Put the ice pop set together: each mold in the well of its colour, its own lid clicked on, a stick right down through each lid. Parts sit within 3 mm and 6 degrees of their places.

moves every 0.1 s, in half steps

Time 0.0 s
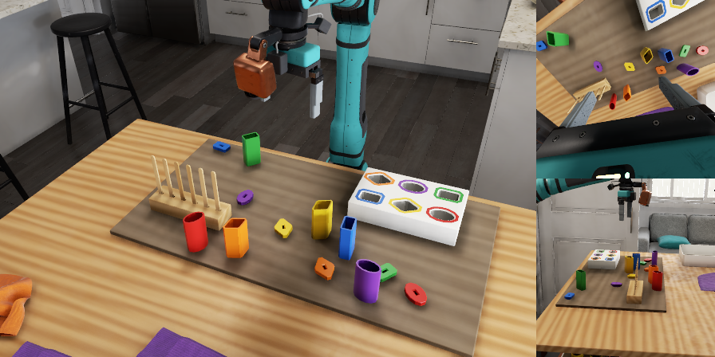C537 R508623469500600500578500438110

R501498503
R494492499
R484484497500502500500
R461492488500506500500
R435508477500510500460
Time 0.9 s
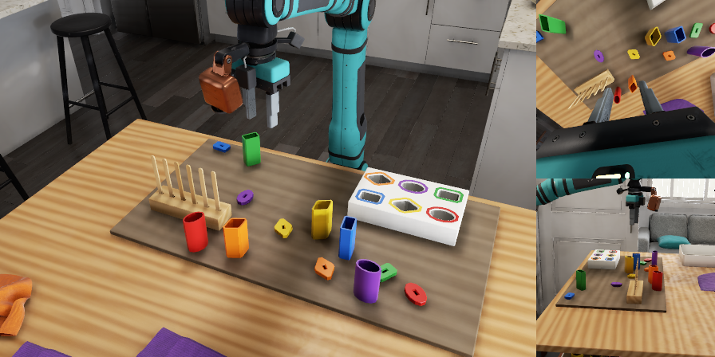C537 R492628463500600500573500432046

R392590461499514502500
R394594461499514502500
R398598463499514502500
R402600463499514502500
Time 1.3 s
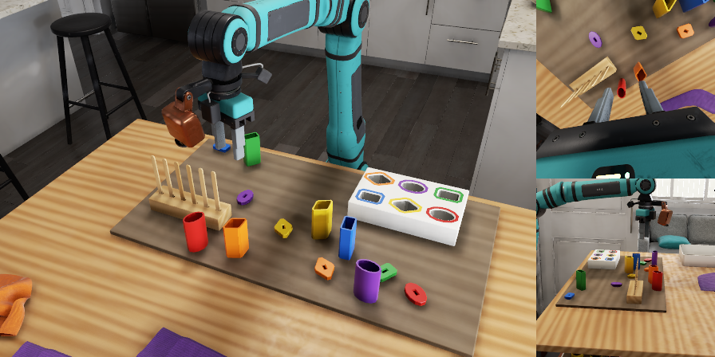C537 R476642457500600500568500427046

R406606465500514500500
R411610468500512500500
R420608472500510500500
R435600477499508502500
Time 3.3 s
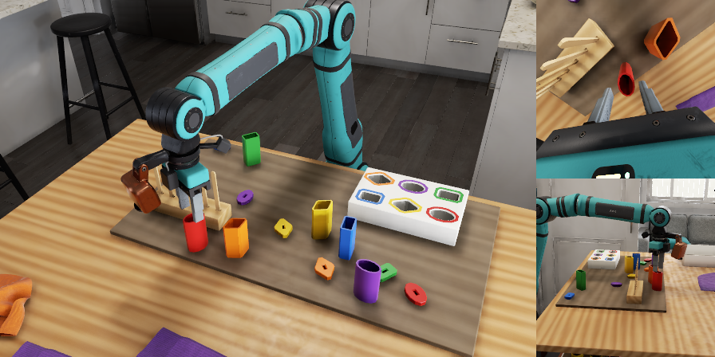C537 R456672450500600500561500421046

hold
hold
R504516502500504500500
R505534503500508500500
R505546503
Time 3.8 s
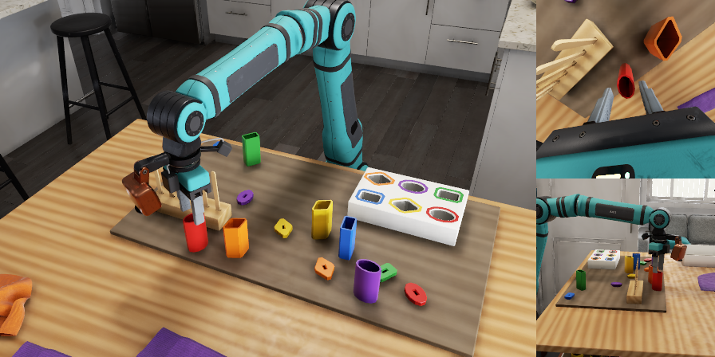C537 R456675449500600500559500419046

R504546502
R502534501
R501522503
hold
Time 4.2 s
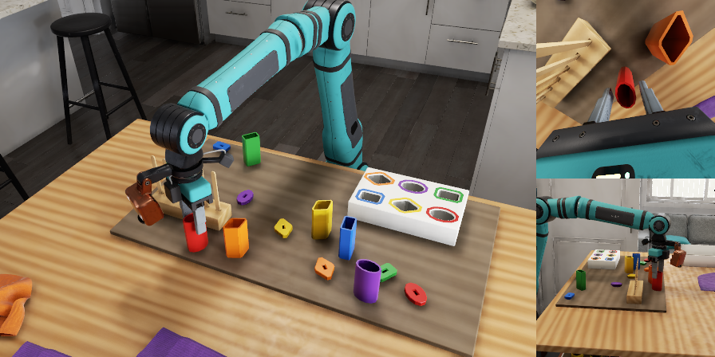C537 R456681449500600500558500419046

hold
hold
R502498501500500500460
R502498501500500500460
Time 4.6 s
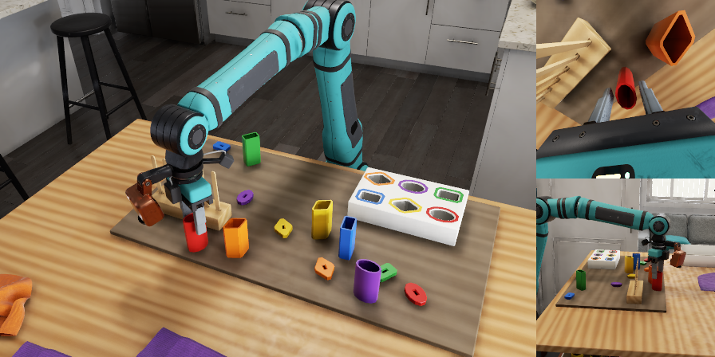C537 R456681450500600500558500419034

R502498501500500500460
R502498501500500500490
R502494501497500501490
R501478503497500501490
R506456505498502499500
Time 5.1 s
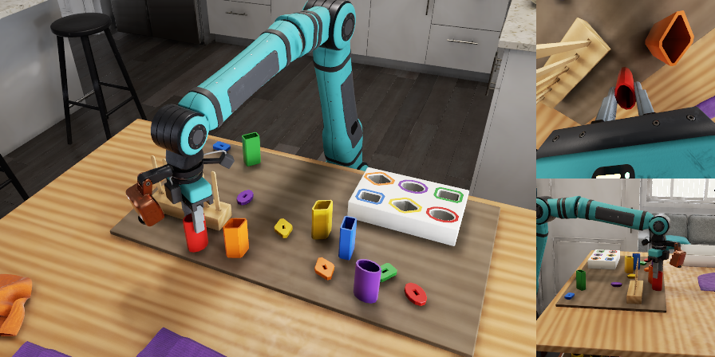C537 R456681449500600500558500419029

R524426514500506500500
R548404524500512500500
R579398539500518500500
R603402548500524500500
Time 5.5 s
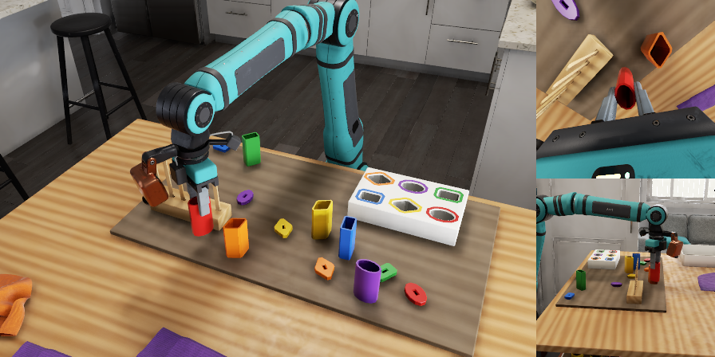C537 R460671451500600500555500417029

R622416555500528500500
R635430555500532500500
R645444553501534498500
R650454549501536498500
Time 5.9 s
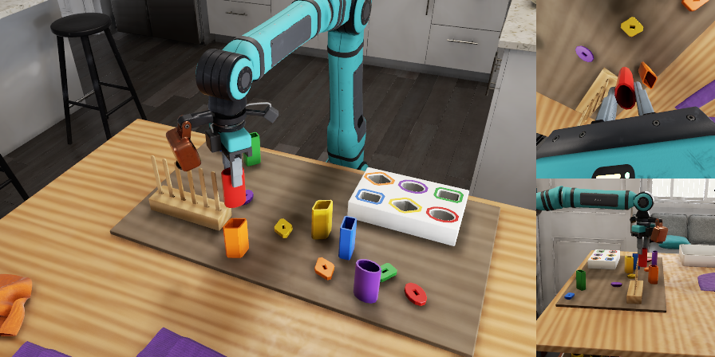C537 R481657460499600500541500409029

R654464544501536498500
R656470541501536498500
R659476535500536500500
R659480529500538500500
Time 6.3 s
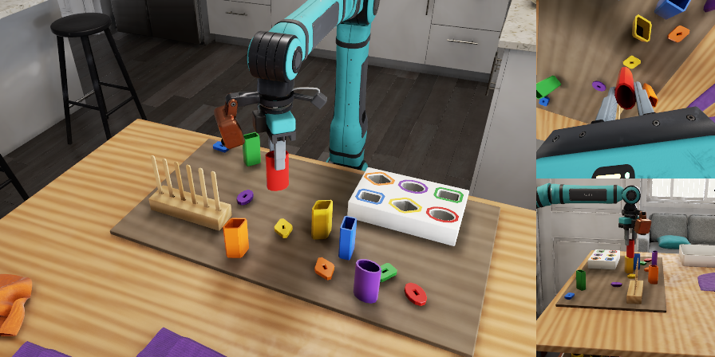C537 R504653465499600500523500403029

R661486521500538500500
R662492515501538498500
R664496507499538497500
R665500501499538497500
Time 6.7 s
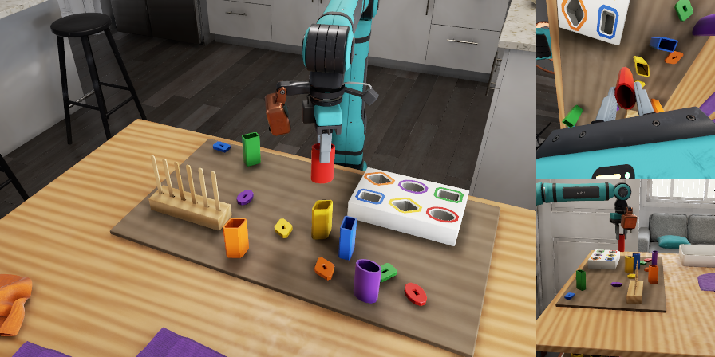C537 R525651468499600500505500400029

R665502494499538497500
R664506489501538498500
R663512482501536498500
R662516475501536498500
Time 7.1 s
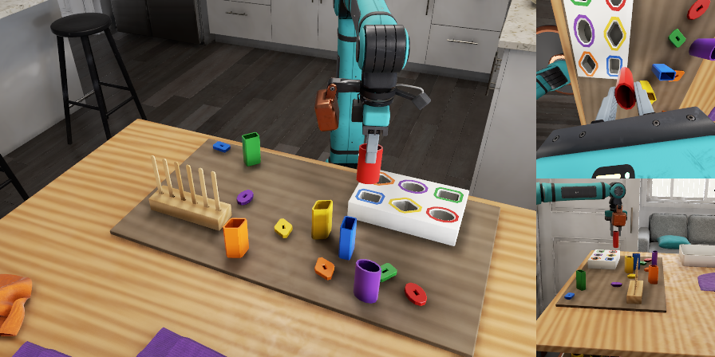C537 R552652466499600500483500401029

R660522469499536497500
R656528463499536497500
R646536462498532499500
R632542462500530500500
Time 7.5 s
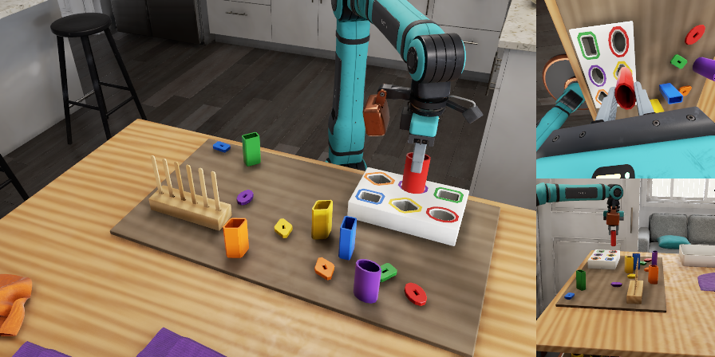C537 R576656461499600500465500406029

R600544469500522500500
R569542478501516498500
R537534487
R518522495
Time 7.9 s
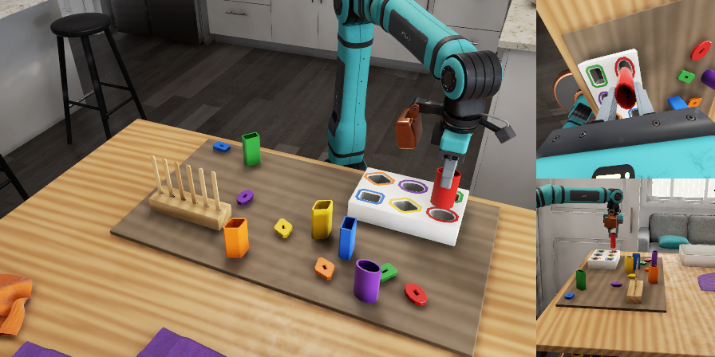C537 R589663456499600501456500410029

R507512499
hold
R502502501
hold
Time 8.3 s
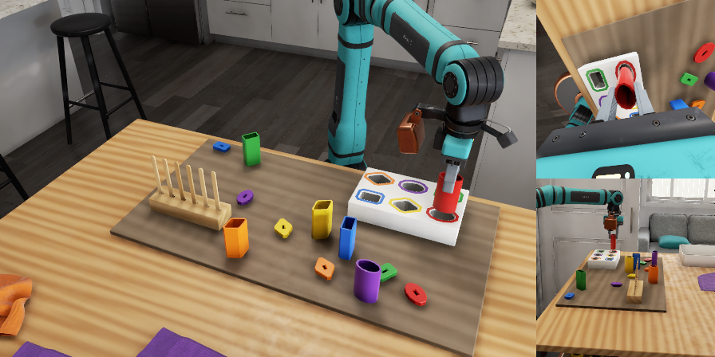C537 R590664456500600501455500411029

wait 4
R498498504
hold
hold
R497508505498498499500
R495520506
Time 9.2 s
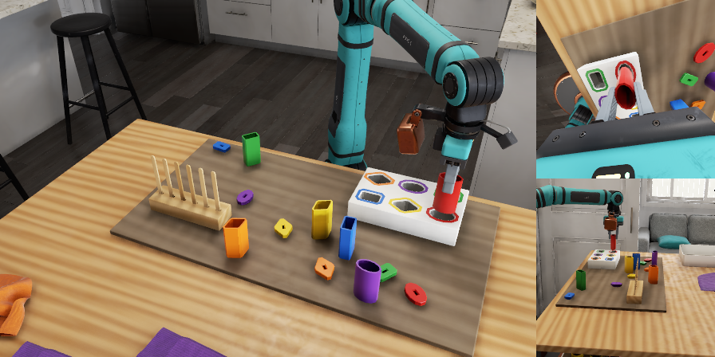C537 R589665456500600501455500410029

R495528506
R497532505
R498538504
R499546502
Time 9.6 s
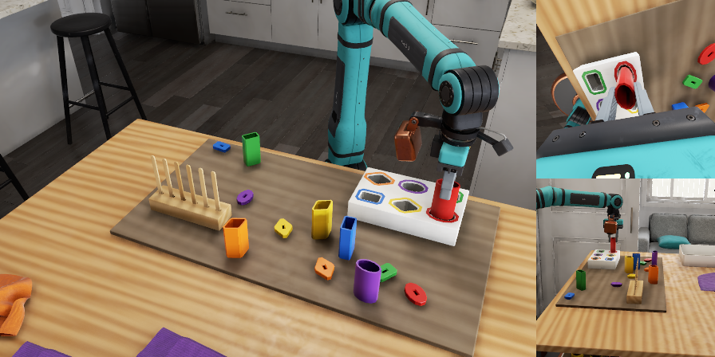C537 R589670456500600500456500410029

R499550502
R499548502
R500536504
R500526504
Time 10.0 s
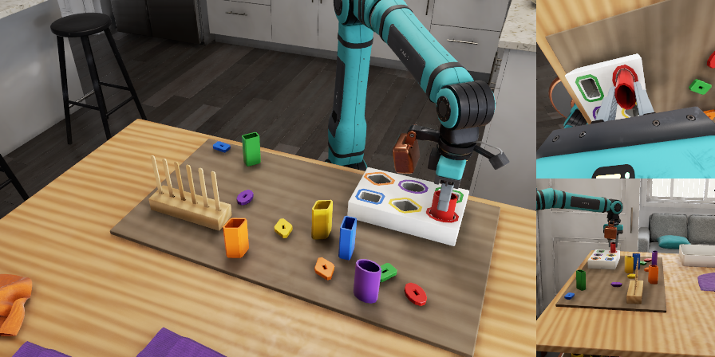C537 R589677456500600500456500410029

hold
hold
hold
hold
R499500502500500500510
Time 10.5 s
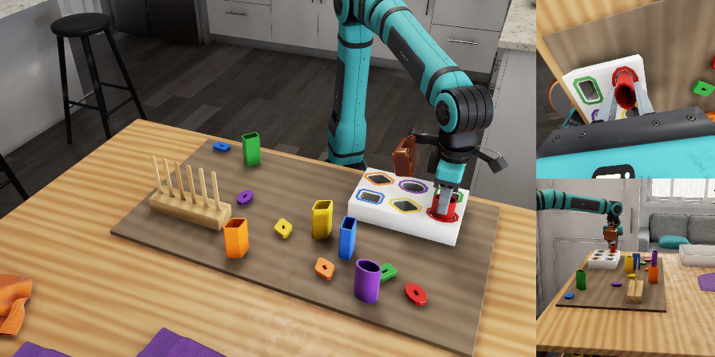C537 R589679456500600500456500410029

R499500502500500500509
hold
hold
R498488504
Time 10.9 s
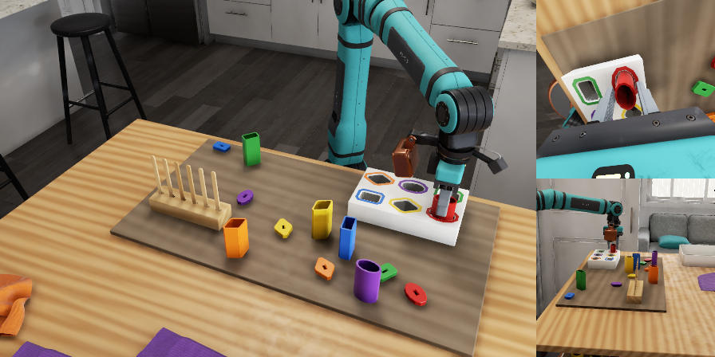C537 R589679456500600500456500410038

R498472504
R496450500
R488432492
R469426472500502500500
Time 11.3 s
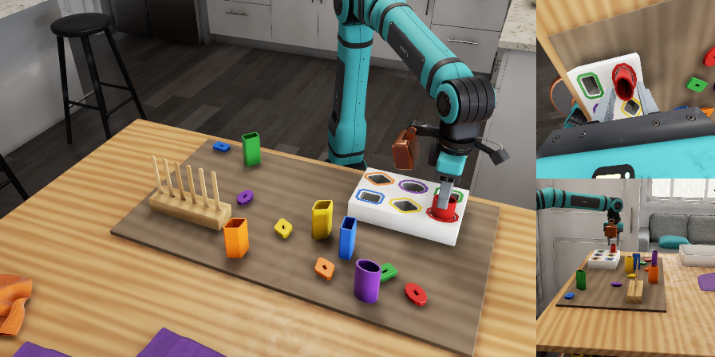C537 R588674456500600500456500410038

R443432448500504500500
R421444425500504500508
R405460411500506500500
R397472405
